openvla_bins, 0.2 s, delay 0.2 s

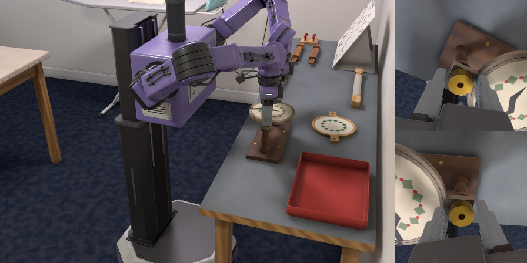R 220 -42 1415, 2 87 50, -8 50 -86, 42. L 286 -136 1573, 2 87 50, -8 50 -86, 42. Base. Camera 1598, -2 -87 -50

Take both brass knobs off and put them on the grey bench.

128 128 128 130 198 169 113 128 128 127 130 200 169 113 128 128 128
